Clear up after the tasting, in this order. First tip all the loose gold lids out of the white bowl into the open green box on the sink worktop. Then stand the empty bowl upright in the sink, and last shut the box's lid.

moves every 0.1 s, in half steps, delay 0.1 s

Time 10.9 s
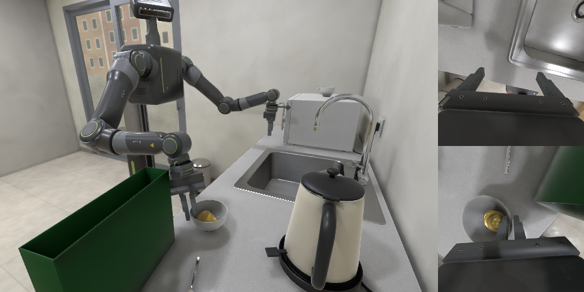C519 R481597376519596477403514479011e402547413 L575584550500600500471500404110e509546579

R514432520499470504497
R514422520497466506497
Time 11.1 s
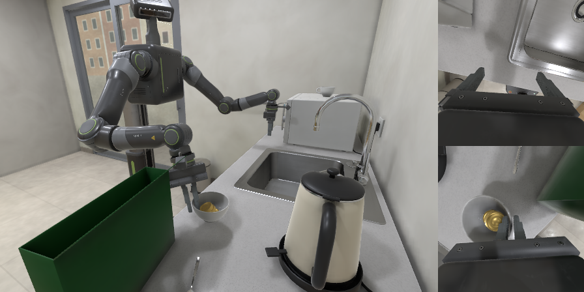C519 R483590378520596479406512468011e402545411 L575584551500600500471500404110e509546579

R514418517499464504500
R511416514499464504497
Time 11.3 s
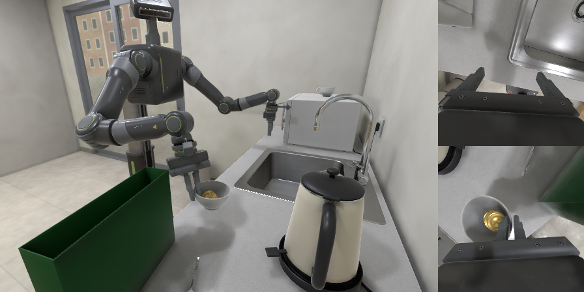C519 R485581380520596481411510455011e403540408 L575584551500600500471500404110e509546579

R508414509499464504497
R506412503499464504497
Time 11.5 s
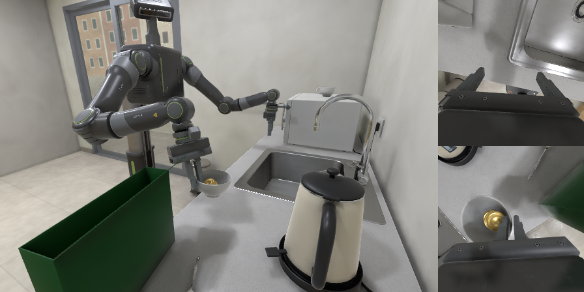C519 R486572380521596483419508443011e404535404 L575584551500600500471500404110e509546579

R500412497497464506497
R496414493497466506497
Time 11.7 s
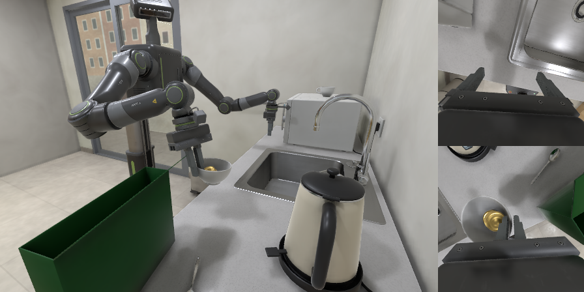C519 R486562380521597485427505431011e405528401 L575584551500600500471500404110e509546579

R492416486499466504500
R489418480499464504497
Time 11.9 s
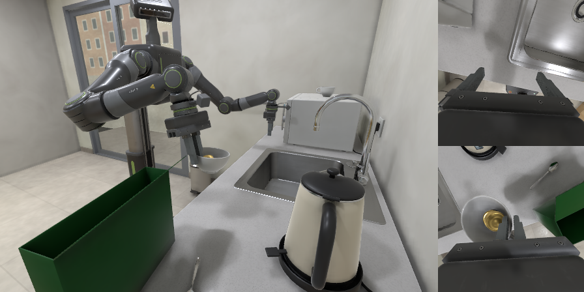C519 R486553378521597487437503422011e405521398 L575584551500600500471500404110e509546579

R483422471499464504497
R478426466499464504500
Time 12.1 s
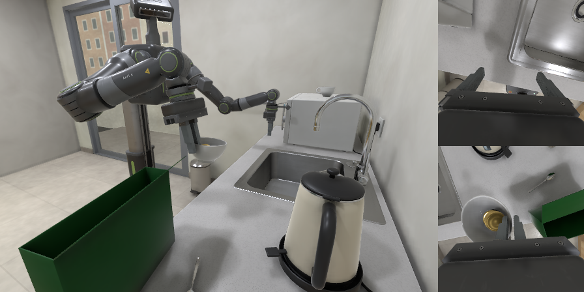C519 R484545375520597490449502414011e405514395 L575584551500600500471500404110e509546579

R472432460497464506500
R470442454497466506500
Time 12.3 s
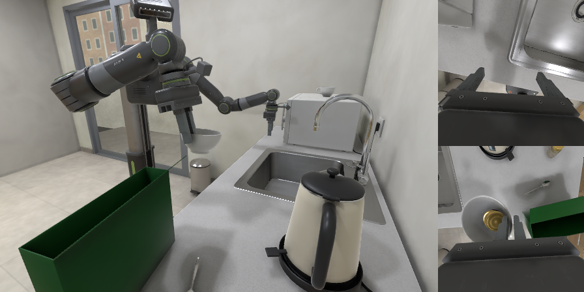C519 R482537370520598492462500408011e404508394 L575584551500600500471500404110e509546579

R467452449497466506500
R464462446497464506500
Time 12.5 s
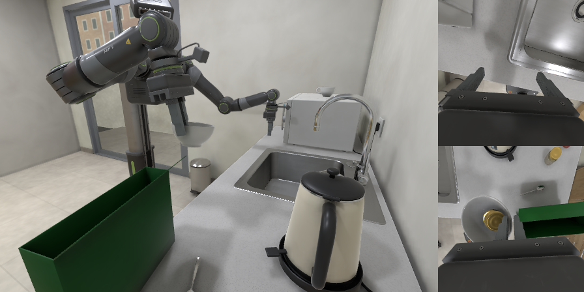C519 R478532364518598494474498403011e404503393 L575584551500600500471500404110e509546579

R460474444497464506500
R458486443497464506500
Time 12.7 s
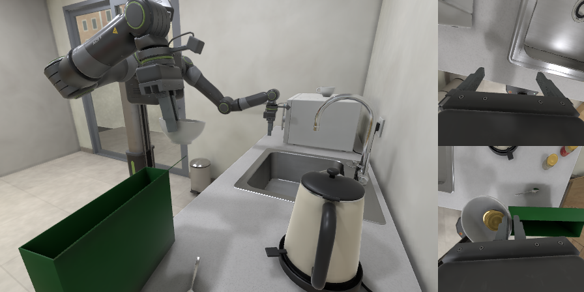C519 R474529357517598495488497401011e404501392 L575584551500600500471500404110e509546579

R458498443497464506500
R460508444497464506500
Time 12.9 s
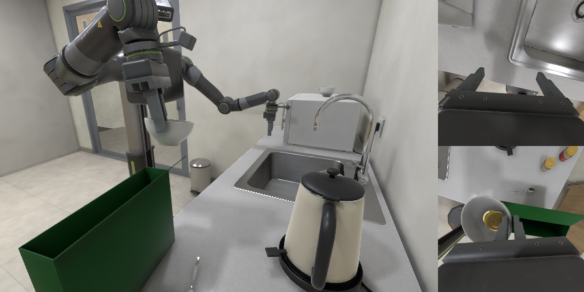C519 R470529350515599497502496400011e405500392 L575584551500600500471500404110e509546579

R463518447497464506500
R465526450497464506500
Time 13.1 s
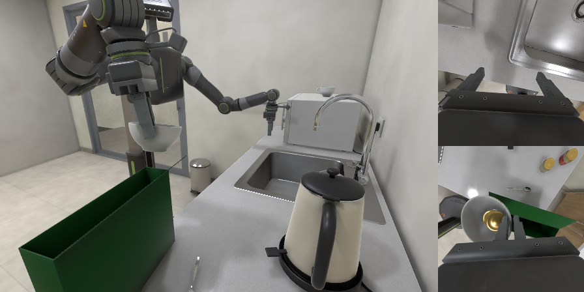C519 R466531343514599498516496401011e407500392 L575584551500600500471500404110e509546579

R469530457497468506500
R474528467499472504500
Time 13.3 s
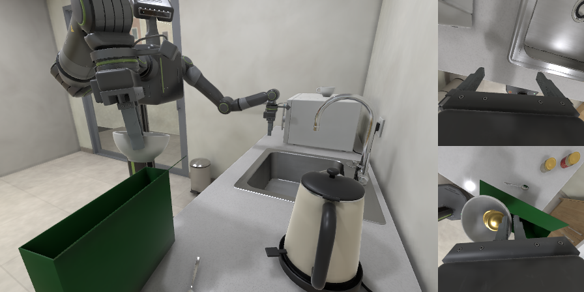C519 R464534339513599499526496404011e409500392 L575584551500600500471500404110e509546579

R480520480499480504500
R487512493497488503500
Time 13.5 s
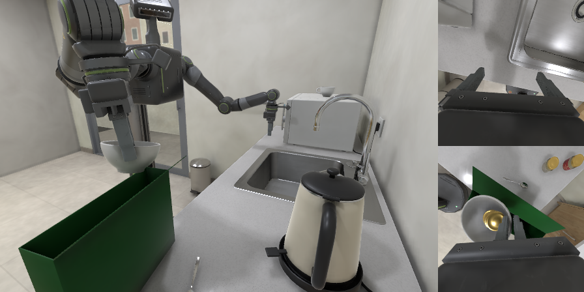C519 R461537334511599500537496407011e413501392 L575584551500600500471500404110e509546579

R493504501
hold
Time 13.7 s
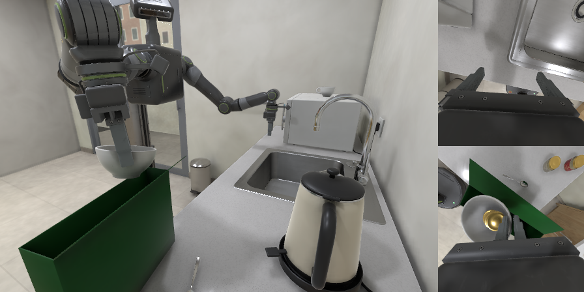C519 R460538334510599499539495408011e412502392 L575584551500600500471500404110e509546579

R497496506500500500497
R497498506501500501497
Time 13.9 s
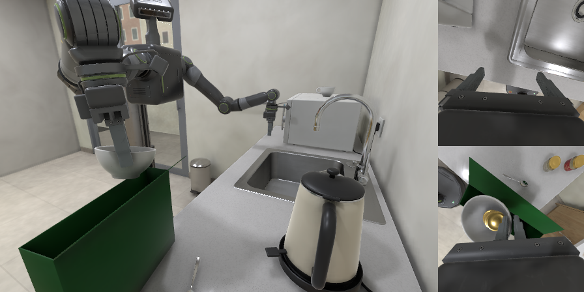C519 R460538334510599499539495408011e413501393 L575584551500600500471500404110e509546579

R497498506501500501497
R497496506500500500497
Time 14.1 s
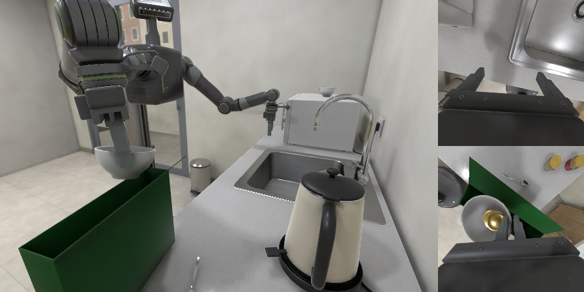C519 R460539334510600499539496408011e413502393 L575584551500600500471500404110e509546579

hold
R496496507500500500497
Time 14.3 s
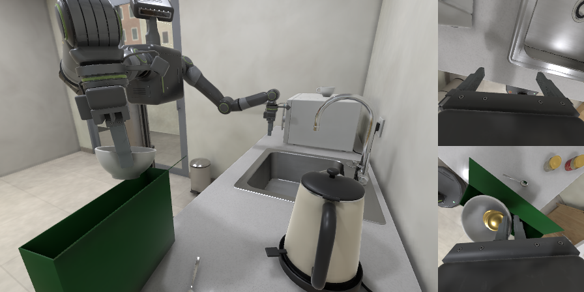C519 R460539334510600499539496408011e413502393 L576584551500600500471500404110e509546579

R497496506500500500497
R497496506500500500497
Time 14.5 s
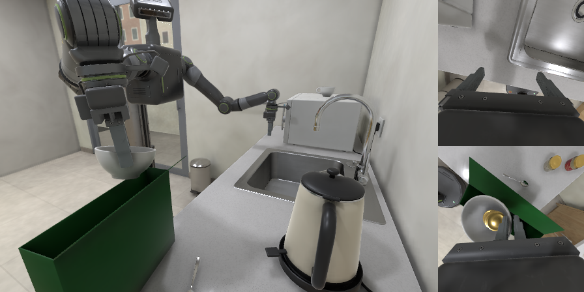C519 R460539334510600499539496408011e413502393 L575584551500600500471500404110e509546579

hold
R497496506500500500497
R497496506500500500497
